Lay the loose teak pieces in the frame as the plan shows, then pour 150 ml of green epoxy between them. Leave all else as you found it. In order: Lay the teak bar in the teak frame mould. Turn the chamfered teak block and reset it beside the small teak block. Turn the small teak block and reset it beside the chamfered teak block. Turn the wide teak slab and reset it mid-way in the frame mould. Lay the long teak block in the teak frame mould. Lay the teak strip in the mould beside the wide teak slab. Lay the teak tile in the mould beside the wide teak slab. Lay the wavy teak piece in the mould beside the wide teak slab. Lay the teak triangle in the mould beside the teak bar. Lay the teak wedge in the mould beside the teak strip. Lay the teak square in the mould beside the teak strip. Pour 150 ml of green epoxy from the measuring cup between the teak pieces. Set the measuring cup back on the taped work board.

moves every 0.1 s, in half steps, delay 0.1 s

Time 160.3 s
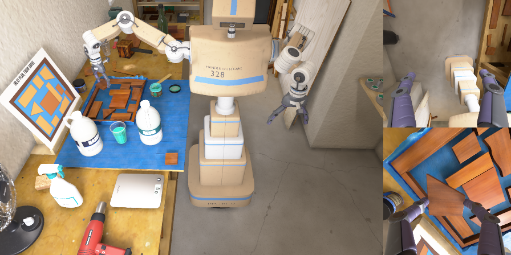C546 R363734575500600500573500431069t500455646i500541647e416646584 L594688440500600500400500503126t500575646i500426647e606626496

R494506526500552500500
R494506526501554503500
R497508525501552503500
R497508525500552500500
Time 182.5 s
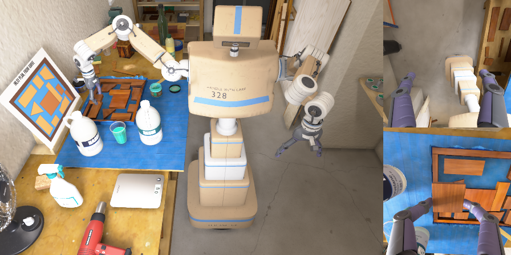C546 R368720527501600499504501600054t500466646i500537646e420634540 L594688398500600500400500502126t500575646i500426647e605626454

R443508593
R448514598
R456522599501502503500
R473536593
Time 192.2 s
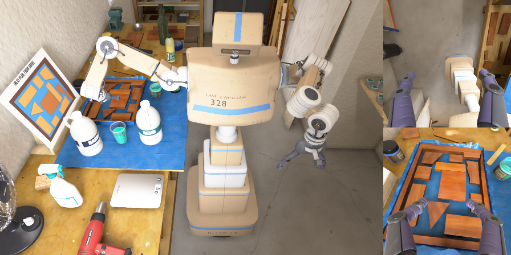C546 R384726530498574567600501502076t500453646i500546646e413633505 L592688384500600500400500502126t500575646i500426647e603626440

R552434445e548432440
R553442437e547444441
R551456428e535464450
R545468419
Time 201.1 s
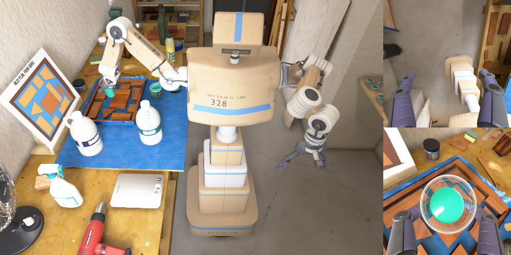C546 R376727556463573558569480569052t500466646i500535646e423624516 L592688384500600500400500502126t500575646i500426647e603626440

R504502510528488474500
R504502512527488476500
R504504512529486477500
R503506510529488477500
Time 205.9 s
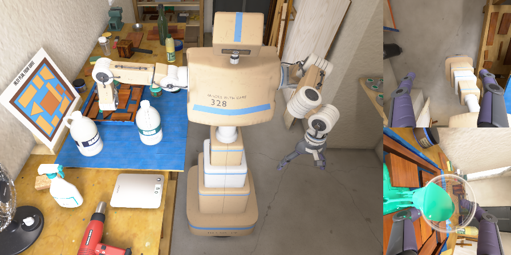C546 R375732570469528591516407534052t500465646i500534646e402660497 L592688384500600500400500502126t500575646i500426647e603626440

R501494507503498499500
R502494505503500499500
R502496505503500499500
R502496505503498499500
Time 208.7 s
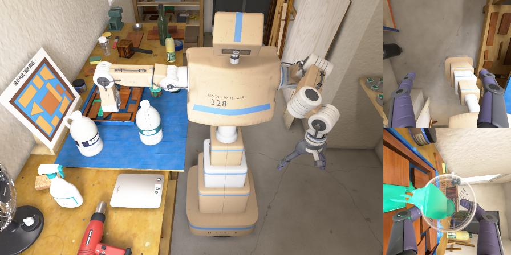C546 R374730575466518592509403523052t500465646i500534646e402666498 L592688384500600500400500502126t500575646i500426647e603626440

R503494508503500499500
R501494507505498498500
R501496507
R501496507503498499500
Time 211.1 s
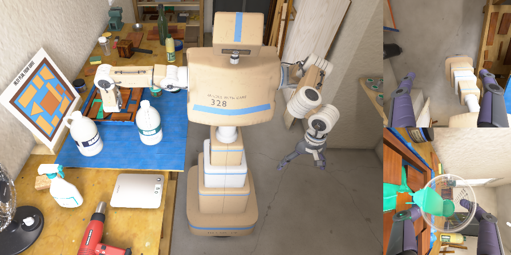C546 R374729577465514593506402517052t500465646i500534646e401669498 L592688384500600500400500502126t500575646i500426647e603626440

R505502504490504504500
R507506505479508509500
R509508506471510512500
R509510504468512515500
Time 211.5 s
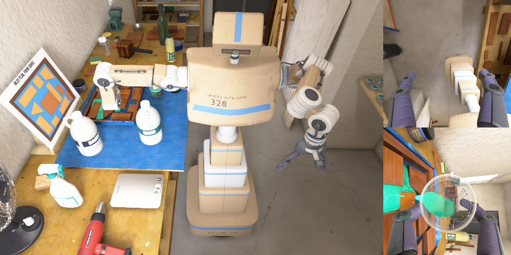C546 R375731578468523592513405528052t500466646i500534646e402664498 L592688384500600500400500502126t500575646i500426647e603626440

R509506504465512516500
R510500502465514516500
R508492501465514518500
R508488501467514519500
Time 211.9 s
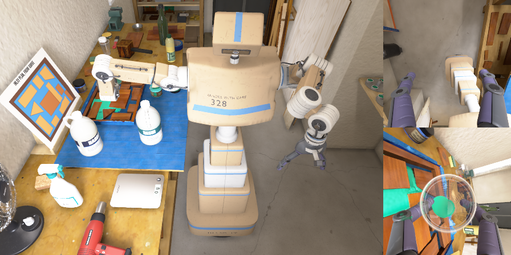C546 R377732578472541587528417549052t500466646i500534646e404653497 L592688384500600500400500502126t500575646i500426647e603626440

R507486499467512519500
R507486499468512520500e522444515
R505484498468512520500
R505484498470512520500
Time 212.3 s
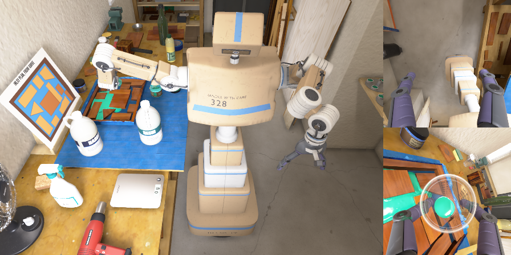C546 R378730577472557578544436563052t500466646i500534646e409641500 L592688384500600500400500502126t500575646i500426647e603626440

R504484495470514520500
R505486493470514522500
R502486494471512523500
R502488494471512523500
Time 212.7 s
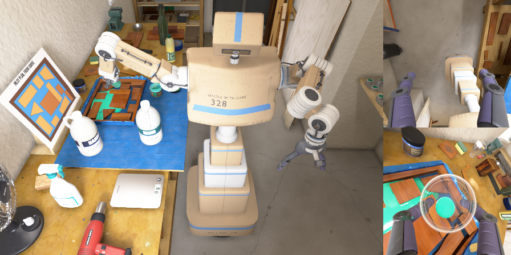C546 R378728575469568567559459569052t500466646i500534646e414632504 L592688384500600500400500502126t500575646i500426647e603626440

R500492494471512523500
R499492493472512526500
R499494491474512526500
R499496491474512526500
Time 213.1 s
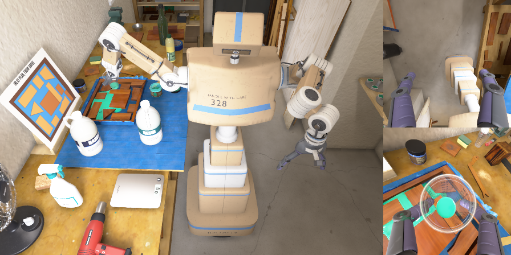C546 R377727573461573556571485569052t500466646i500534646e420626511 L592688384500600500400500502126t500575646i500426647e603626440

R498498495481510520500
R499498497486506514500
R501498498e500500500
Re495502491
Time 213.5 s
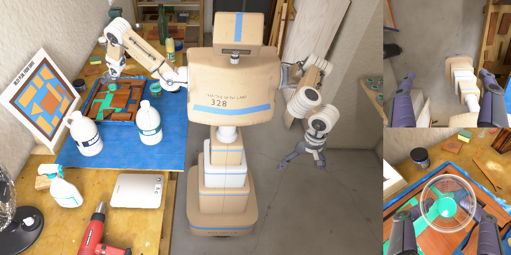C546 R376727571456575550575500566052t500466646i500534646e422624515 L592688384500600500400500502126t500575646i500426647e603626440

hold
hold
hold
hold
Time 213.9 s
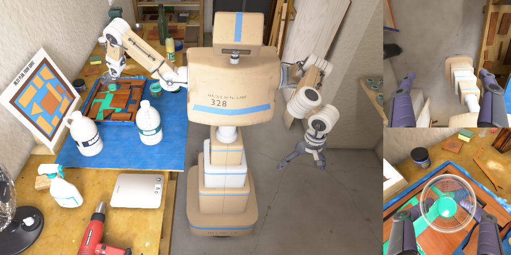C546 R376727571456575550575500566052t500466646i500534646e422624515 L592688384500600500400500502126t500575646i500426647e603626440

hold
hold
R510496476
R519496447e493494443
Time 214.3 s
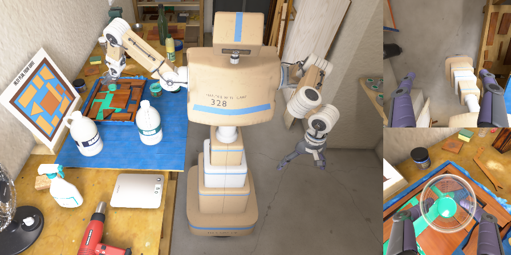C546 R377727569456575550575500566052t500466646i500534646e422624513 L592688384500600500400500502126t500575646i500426647e603626440

R528496421
R532498405
R534498399
R533498401500502500500
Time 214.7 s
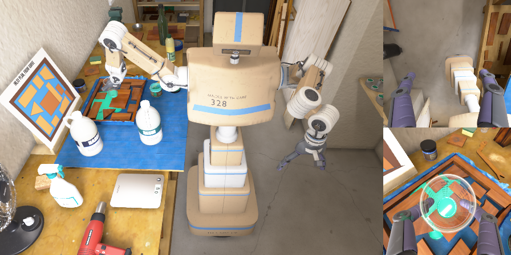C546 R383727550456574550575500566052t500466646i500534646e422621498 L592688384500600500400500502126t500575646i500426647e603626440

R531498401498512499500e515498415
R530498400498520499500e519502411
R531498396500528500500e521504420
R533500397500534500500e515504452
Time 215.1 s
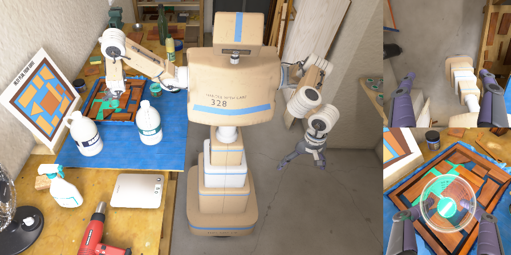C546 R389727528463574556583500556052t500466646i500534646e426621480 L592688384500600500400500502126t500575646i500426647e603626440

R531498396498536499500e502506479
R528498399497534501500e490512494
R528498397497534501500e477526493
R530498398498536499500e472536489
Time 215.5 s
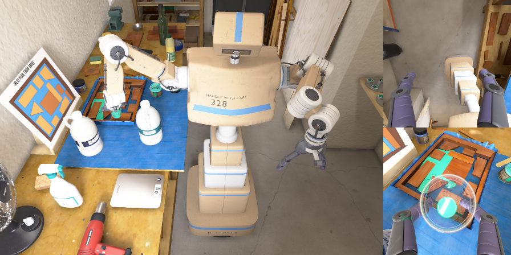C546 R396727506478574563594500533052t500466646i500534646e425623476 L592688384500600500400500502126t500575646i500426647e603626440

R530498398498536499500e470544477
R531500401498534499500e486542455
R528500414498530499500e502532447
R522504435498524499500
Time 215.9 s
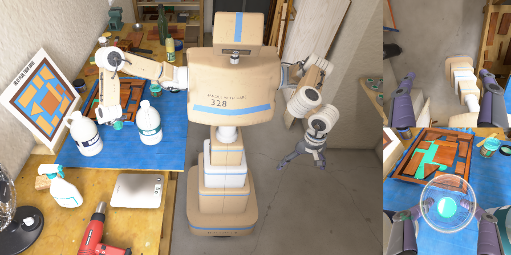C546 R402727485494574567600501509052t500466646i500534646e422631469 L592688384500600500400500502126t500575646i500426647e603626440

R513524462498514499500
R507548481
R504552495498502499500
R503544499
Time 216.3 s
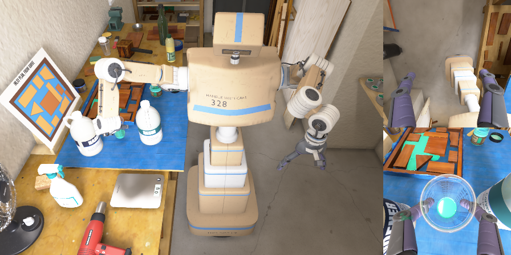C546 R404735479499574567600500502052t500466646i500534646e420638463 L592688384500600500400500502126t500575646i500426647e603626440

R502530501
R503520503
R501512503
R501506503
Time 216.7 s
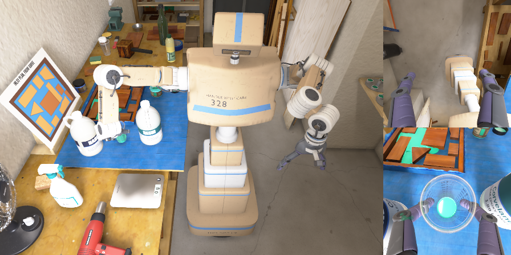C546 R404741479499574567600500502052t500466646i500534646e419642462 L592688384500600500400500502126t500575646i500426647e603626440

R502502501
hold
hold
hold
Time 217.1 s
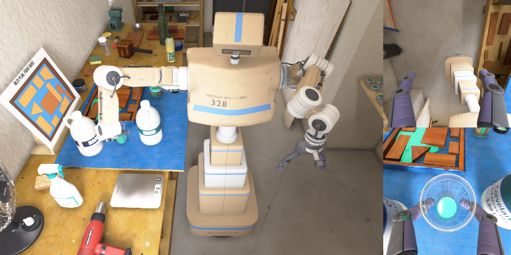C546 R404741479499574567600500502052t500466646i500534646e419643461 L592688384500600500400500502126t500575646i500426647e603626440

Rt500505499i500492499
Rt500501500i500499500
Rt500498500i500502500
Rt500496500i500504500
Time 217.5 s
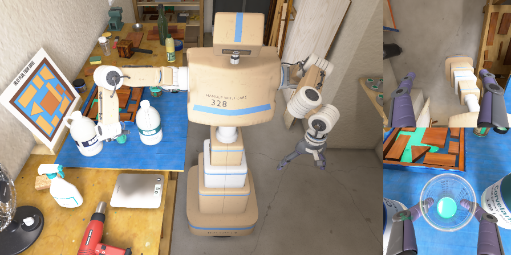C546 R404742479499575567600500502055t500464646i500536646e419643461 L592688384500600500400500502126t500575646i500426647e603626440

Rt500491500i500509500
R503496503t500487500i500513500
Rt500491500i500510500
Ri500505500
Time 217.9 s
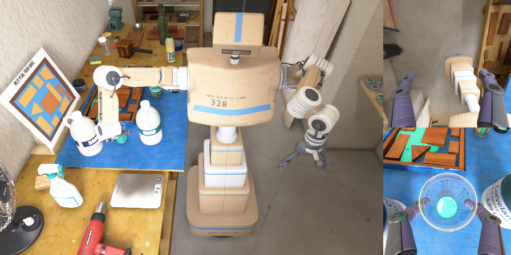C546 R404742479499575567600500502078t500452646i500547647e419643461 L592688384500600500400500502126t500575646i500426647e603626440

hold
hold
R502494501
R502488494
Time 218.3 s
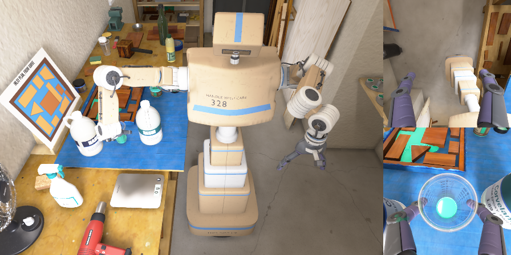C546 R404741479499575567600500502080t500451646i500548647e419643461 L592688384500600500400500502126t500575646i500426647e603626440

R502476486
R502462473
R505450461
R504442452
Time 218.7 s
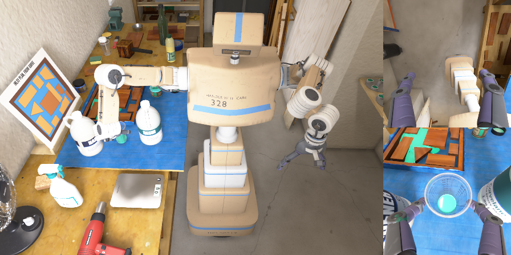C546 R404735473499575566600500502080t500451646i500548647e423639459 L592688384500600500400500502126t500575646i500426647e603626440

R505450461
R503468475
R503484493
R501490498
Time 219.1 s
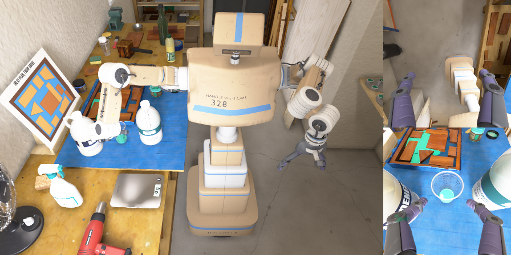C546 R404728467499575566600500502080t500451646i500548647e428636455 L592688384500600500400500502126t500575646i500426647e603626440

R501490498
R503490497
R503490497
R503492499
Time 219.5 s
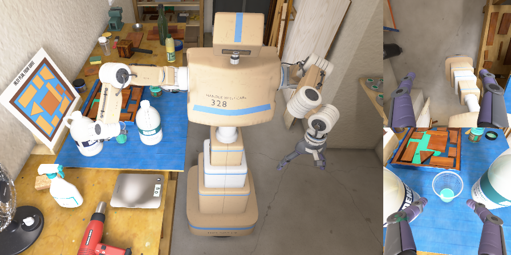C546 R404726465499575567600500502080t500451646i500548647e429636455 L592688384500600500400500502126t500575646i500426647e603626440

R502494501
R502494501
hold
hold
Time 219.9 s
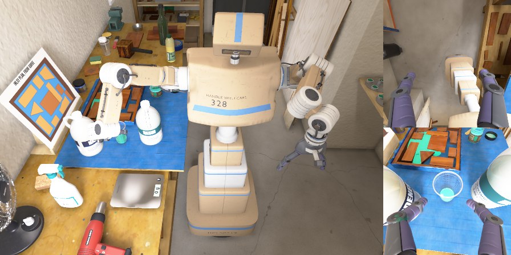C546 R404726465499575567600500502080t500451646i500548647e429636454 L592688384500600500400500502126t500575646i500426647e603626440

hold
hold
hold
hold
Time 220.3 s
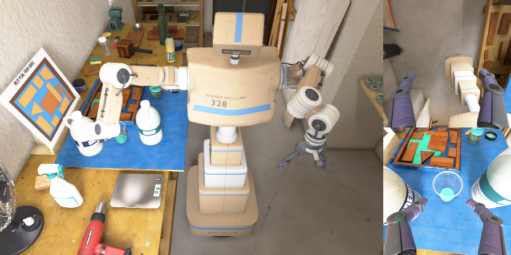C546 R404726465499575567600500502080t500451646i500548647e429636454 L592688384500600500400500502126t500575646i500426647e603626440

hold
hold
hold
hold
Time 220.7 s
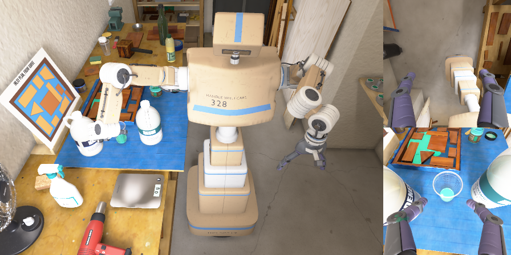C546 R404726465499575567600500502080t500451646i500548647e429636454 L592688384500600500400500502126t500575646i500426647e603626440

hold
hold
hold
hold
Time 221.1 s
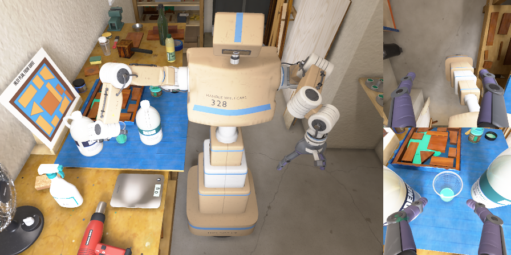C546 R404726465499575567600500502080t500451646i500548647e429636454 L592688384500600500400500502126t500575646i500426647e603626440

hold
hold
hold
hold
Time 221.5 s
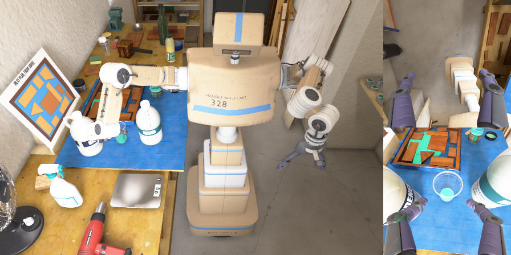C546 R404726465499575567600500502080t500451646i500548647e429636454 L592688384500600500400500502126t500575646i500426647e603626440

hold
hold
hold
hold
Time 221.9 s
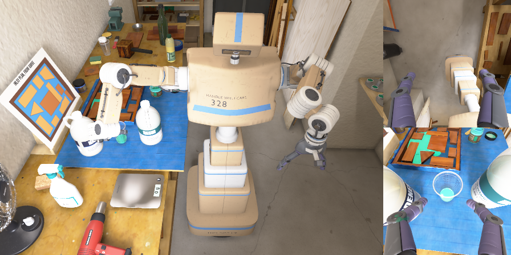C546 R404726465499575567600500502080t500451646i500548647e429636454 L592688384500600500400500502126t500575646i500426647e603626440

done
